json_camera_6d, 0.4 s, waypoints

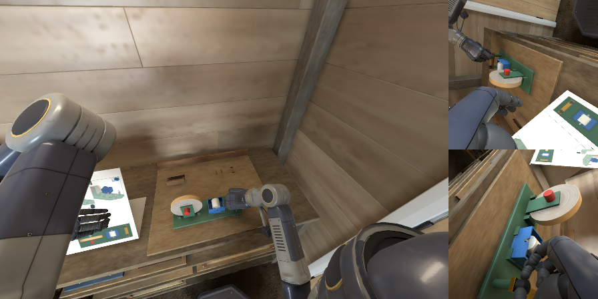R 48 235 640, 4 38 92, -100 4 3, 5, tips 18 32 108, 19 58 109, 7 45 62, -10 43 56, -22 42 50. L -421 218 445, -20 18 96, -97 -18 -16, 96, tips 15 12 123, 21 -106 124, 4 -106 125, -13 -107 122, -28 -104 102. Base. Camera 1513, 0 -75 -66
{"right": {"position": [0.048, 0.235, 0.640], "rotation": [0.025, 0.922, -0.386, -0.999, 0.041, 0.031], "gripper": 0.005, "thumb": [0.018, 0.032, 0.108], "index": [0.019, 0.058, 0.109], "middle": [0.007, 0.045, 0.062], "ring": [-0.010, 0.043, 0.056], "little": [-0.022, 0.042, 0.050]}, "left": {"position": [-0.421, 0.218, 0.445], "rotation": [-0.139, 0.967, -0.213, -0.971, -0.176, -0.163], "gripper": 0.096, "thumb": [0.015, 0.012, 0.123], "index": [0.021, -0.106, 0.124], "middle": [0.004, -0.106, 0.125], "ring": [-0.013, -0.107, 0.122], "little": [-0.028, -0.104, 0.102]}, "base": [0.000, 0.000, 0.000]}

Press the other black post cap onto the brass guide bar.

{"right": {"position": [0.048, 0.236, 0.639], "rotation": [0.020, 0.925, -0.379, -0.999, 0.033, 0.027], "gripper": 0.011, "thumb": [0.018, 0.027, 0.109], "index": [0.018, 0.063, 0.109], "middle": [0.007, 0.044, 0.063], "ring": [-0.010, 0.044, 0.056], "little": [-0.021, 0.041, 0.051]}, "left": {"position": [-0.420, 0.219, 0.444], "rotation": [-0.134, 0.968, -0.211, -0.973, -0.169, -0.158], "gripper": 0.096, "thumb": [0.015, 0.012, 0.123], "index": [0.021, -0.106, 0.124], "middle": [0.004, -0.106, 0.125], "ring": [-0.013, -0.107, 0.122], "little": [-0.028, -0.104, 0.102]}, "base": [0.001, 0.000, 0.000]}
